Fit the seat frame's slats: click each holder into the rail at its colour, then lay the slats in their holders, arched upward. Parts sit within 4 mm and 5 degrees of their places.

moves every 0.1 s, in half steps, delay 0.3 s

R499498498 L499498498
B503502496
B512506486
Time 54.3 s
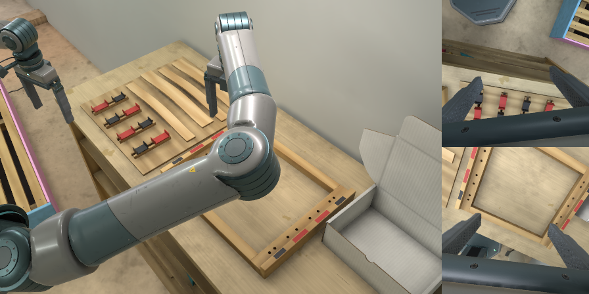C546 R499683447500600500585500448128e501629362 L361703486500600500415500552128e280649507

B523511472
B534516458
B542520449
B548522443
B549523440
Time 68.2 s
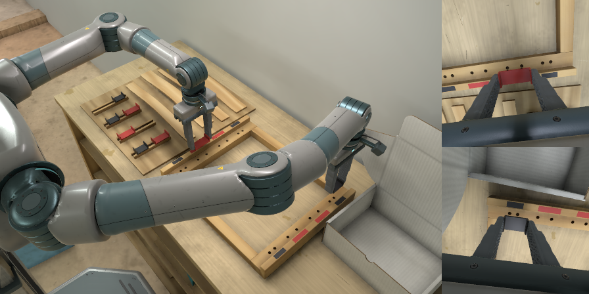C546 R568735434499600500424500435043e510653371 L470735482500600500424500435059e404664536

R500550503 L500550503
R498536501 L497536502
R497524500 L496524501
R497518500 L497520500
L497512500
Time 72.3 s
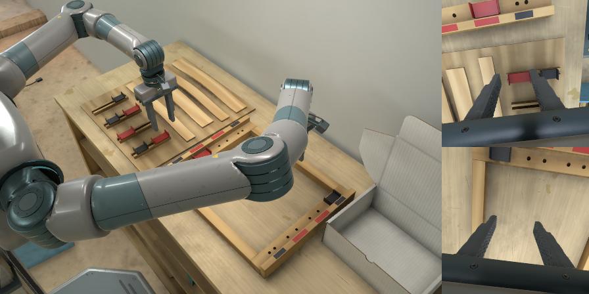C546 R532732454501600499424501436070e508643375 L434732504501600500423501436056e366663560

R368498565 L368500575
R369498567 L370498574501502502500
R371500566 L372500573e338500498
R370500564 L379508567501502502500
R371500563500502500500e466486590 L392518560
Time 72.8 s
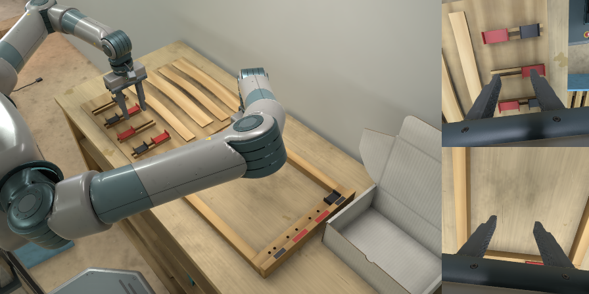C546 R506732468501600500423501436070e505639387 L408732520501600499423500437056e332664566

R370498564e460484595 L422530541
R371498566 L455536523
R373500564 L482528509
R374500563
R373500564
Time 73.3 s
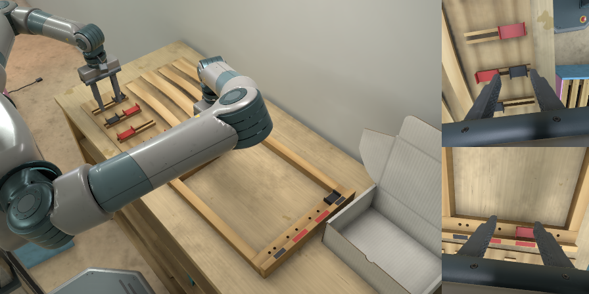C546 R480732481501600500423501437070e498636406 L386736532501600499422500437056e306665563

R370498564501502502500e437498598
R370498564e431500597
R371498563e426500594
R380508558
R396520552
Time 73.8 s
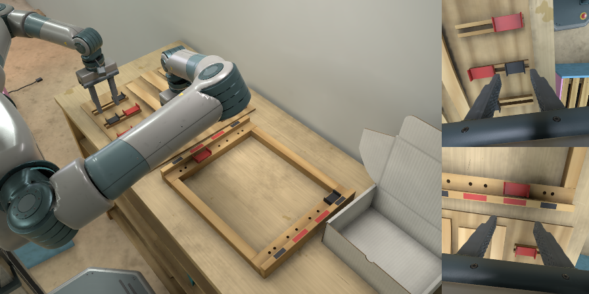C546 R454732495501600499422500437070e487635425 L385739533500600500422500437056e306666563

R428532534
R459534519
R484526505
hold
hold
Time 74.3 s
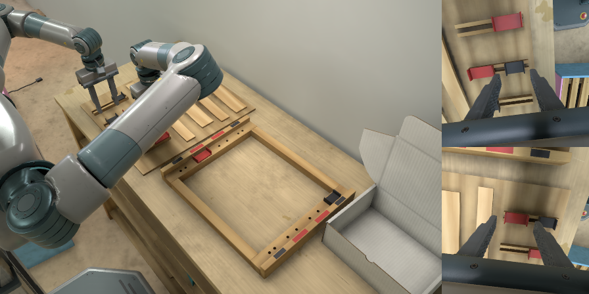C546 R433736506501600499422500438070e475638440 L385739534500600500422500437056e306666563

hold
hold
hold
hold
R503498495 L501498494
L502498493
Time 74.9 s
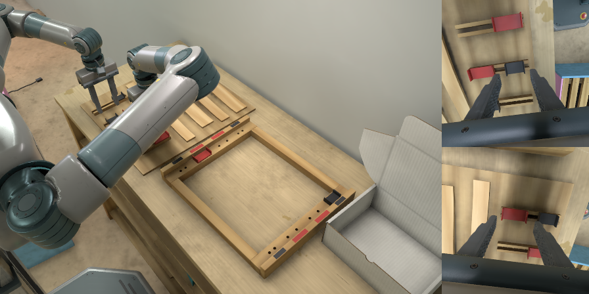C546 R432738507500600500422500438070e475639440 L385739533500600500422500437056e306666563

R503498495
hold
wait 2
R499518498 L499518498
R499540498 L500538500
R500560500 L500558500
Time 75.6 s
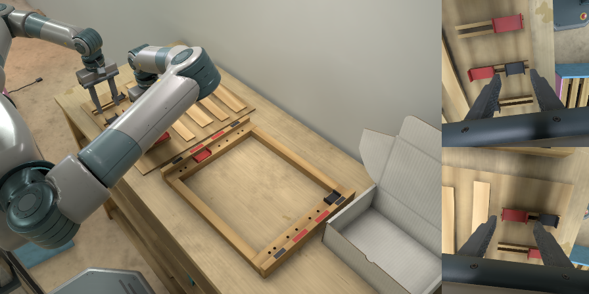C546 R432738507500600500422500438070e475639440 L385739533500600500422500437056e307666563

R500568500 L500566500
R500562497 L500560497
R499548496 L499548496
R499528496503498500500 L499528496
hold
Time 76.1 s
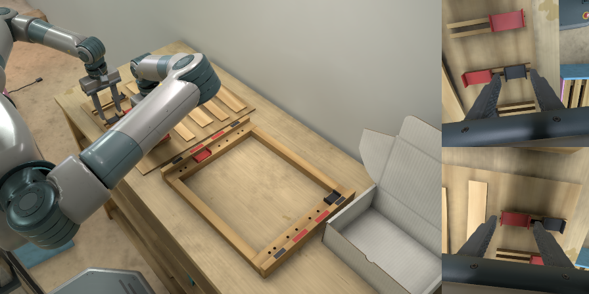C546 R432749507500600499422500438070e475646442 L386749533500600500422500437056e307671563

hold
R498500497500500500500
hold
R499500498500500500460 L499498498500500500460
R500498497500500500460 L499498498500500500460
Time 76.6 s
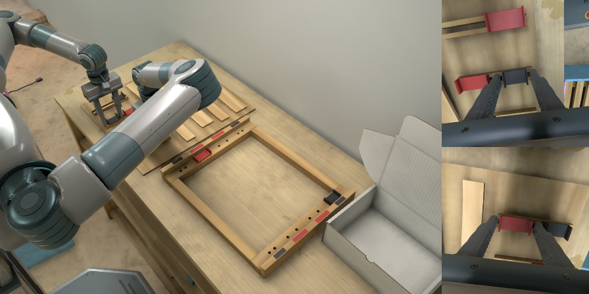C546 R432753507500600500422500437070e475649442 L385753533500600500422500437056e307672563

R500498497500500500460 L500498497500500500460
R500498497500500500490 L500498497500500500490
R500484497500500500490 L500486497500500500490
R499458498500500500490 L500466497500500500490
R505424493e502450486 L500442497e498472501
R513392487 L501424494
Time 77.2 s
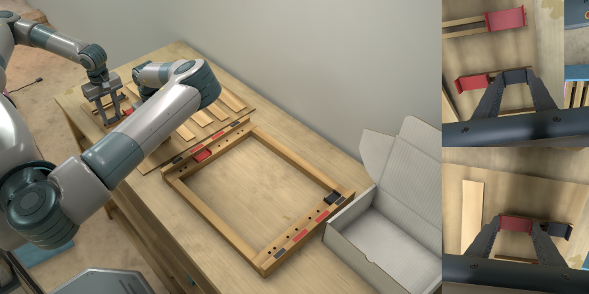C546 R432753507500600500422500437059e475649443 L385753533500600500422500437044e307672563

R538386470 L507416489
R567404450 L515416480
R594436429 L532424467
R611466418 L549438452501500502500
R620486413 L569456436501498502500
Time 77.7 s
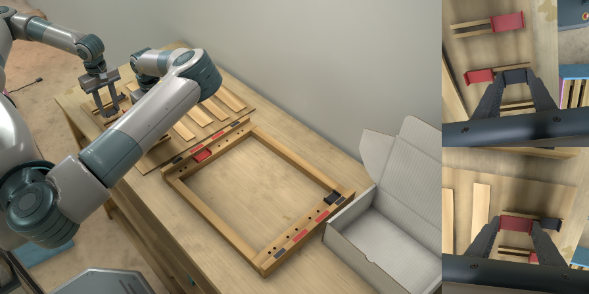C546 R435736505500600500422501437059e479636435 L386741533500600499422500437044e308666564

R622496412e570498394 L587476419e638484511
R623498411500498500500e564500391 L600488407e659488505
R620498410 L605496400e669492495
R622498409 L607498396e670498483
R621498408 L607498396499498498500e664496473
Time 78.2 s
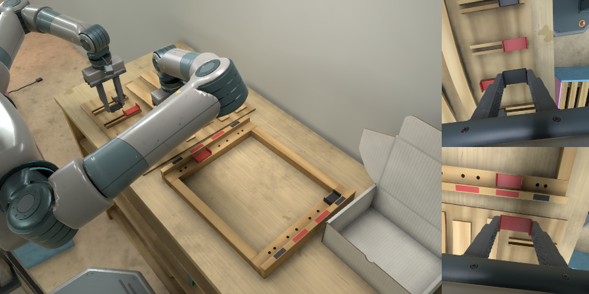C546 R458731489500600500422500437059e494634413 L398731522500600500423500437044e330662566

R622498409 L608498398
R620498410e536516393 L608496398
R622498412e531514397 L608496398
R620498410499498498500e526516403 L608498398
R620500410e520518406 L606500399500498497500
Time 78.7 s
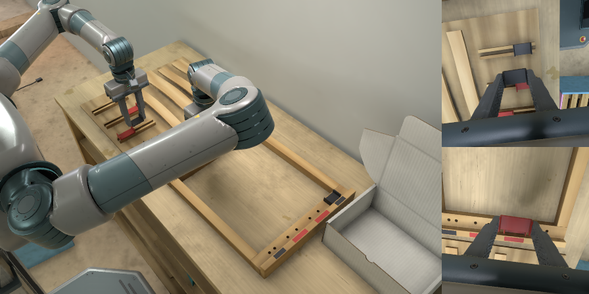C546 R483731471500600501423500436059e504636390 L420731502499600500423499436044e364661560

R620498410e515520409 L606498399
R622498412e512520415 L603500401
R620498413e509522424 L597504406
R620498413e506520429 L578512424
R620498413 L550524450
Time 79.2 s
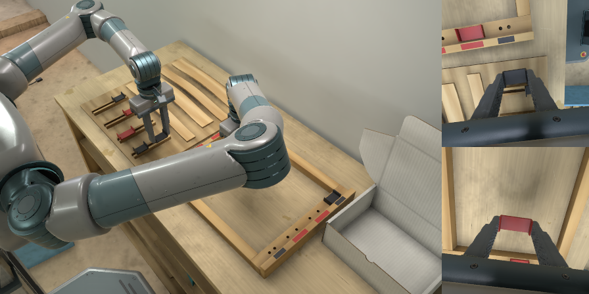C546 R508731453500600501424500436059e508638369 L442731481499600500424500435044e392660546

R620498413 L524526476
R619496415499498498500 L507520492
R615498417
R611502421e501522472
R591512434e502520486
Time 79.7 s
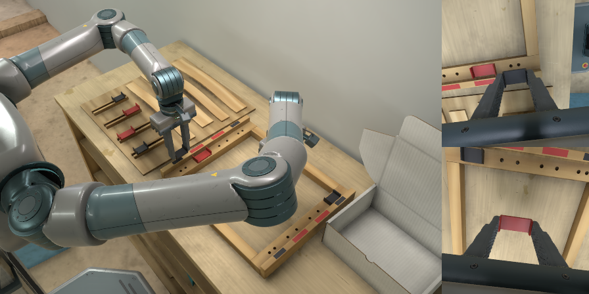C546 R533731435500600501424500436059e508643355 L455734469500600500424500435044e404663536

R559524456
R530526477
hold
hold
hold
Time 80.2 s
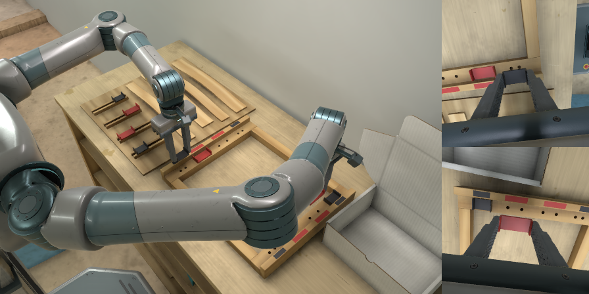C546 R553734422500600500424500435059e509647350 L455735469500600500424500435044e404663536

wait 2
L498498501
R494498502
R494496505
hold
L497498500
